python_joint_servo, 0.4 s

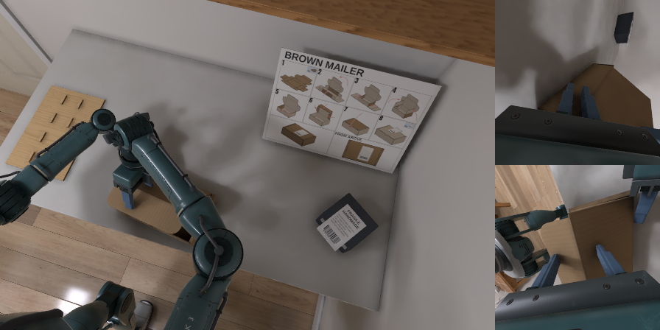R joints 82 3 -85 66 102 -100 -23, 434 36 986, -39 3 -92, 92 -3 -39, 69. L joints 48 15 -40 44 96 -81 -20, 547 65 854, -13 -82 -55, -35 -48 80, 16. Torso joints 442. Base. Camera 321 -297 1792, 33 13 -93, 39 -92 0
right.servo_j([1.434, 0.057, -1.484, 1.152, 1.784, -1.740, -0.408])
right.gripper.move(0.069)
left.servo_j([0.846, 0.262, -0.704, 0.762, 1.672, -1.418, -0.345])
left.gripper.move(0.016)
torso.move(0.442)
base.move(0.000, 0.000, 0.000)

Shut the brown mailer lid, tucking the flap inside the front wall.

right.servo_j([1.413, 0.134, -1.543, 1.422, 1.617, -1.589, -0.237])
